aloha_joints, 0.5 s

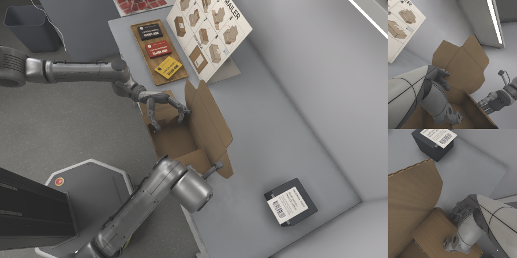R joints 3 12 -18 112 16 -95 109, 509 -182 871, 12 71 -70, 22 -70 -68, 51, tips 13 16 134, 25 83 135, 7 83 135, -12 84 131. L joints -1 15 -18 92 106 -38 -19, 499 22 888, -4 -98 -18, -98 7 -20, 84, tips 12 -12 134, 27 -133 125, 7 -91 135, -8 -94 131. Torso joints 888. Base. Camera 361 -311 1622, 26 34 -90, 90 -42 10
[-0.017, 0.258, -0.315, 1.606, 1.852, -0.668, -0.337, 0.81, 0.012, -0.012, 0.134, 0.027, -0.133, 0.125, 0.007, -0.091, 0.135, -0.008, -0.094, 0.131, 0.052, 0.215, -0.313, 1.947, 0.272, -1.651, 1.897, 0.49, 0.013, 0.016, 0.134, 0.025, 0.083, 0.135, 0.007, 0.083, 0.135, -0.012, 0.084, 0.131, 0.888, 0.000, 0.000, 0.000]

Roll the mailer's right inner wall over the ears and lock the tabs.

[-0.016, 0.253, -0.313, 1.588, 1.859, -0.674, -0.337, 0.84, 0.012, -0.009, 0.134, 0.027, -0.136, 0.123, 0.006, -0.091, 0.135, -0.011, -0.092, 0.131, 0.058, 0.202, -0.556, 1.899, -0.157, -1.662, 1.986, 0.45, 0.013, 0.021, 0.135, 0.025, 0.083, 0.135, 0.007, 0.083, 0.135, -0.012, 0.084, 0.131, 0.887, 0.000, 0.000, 0.000]
